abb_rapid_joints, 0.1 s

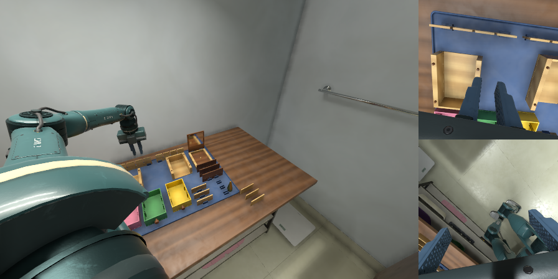R joints -19 130 35 113 -51 85 90, 372 -278 419, -1 -1 -100, -76 -65 1, 110. L joints 72 89 -90 60 -82 74 -149, 319 700 159, 0 1 -100, 87 -50 -1, 20. Torso joints 458. Base. Head 40 34. Camera 100 57 624, 63 53 -56, 64 -77 0
T_ROB_R: MoveAbsJ [-18.7,130.1,35.1,113.3,-51.3,84.8,90.0], vmax, fine, tool0;
T_ROB_R: g_MoveTo 110.0;
T_ROB_L: MoveAbsJ [72.4,88.8,-90.1,60.4,-81.8,74.4,-149.4], vmax, fine, tool0;
T_ROB_L: g_MoveTo 20.2;
Set_torso [457.8];
Set_base [0.0,0.0,0.0];
Set_head [40.0,34.0];

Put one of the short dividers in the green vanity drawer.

T_ROB_R: MoveAbsJ [-18.2,130.1,35.2,113.9,-51.2,84.8,90.5], vmax, fine, tool0;
T_ROB_L: MoveAbsJ [72.3,89.1,-90.2,60.4,-81.4,74.1,-149.8], vmax, fine, tool0;
Set_base [19.4,-6.1,-0.5];
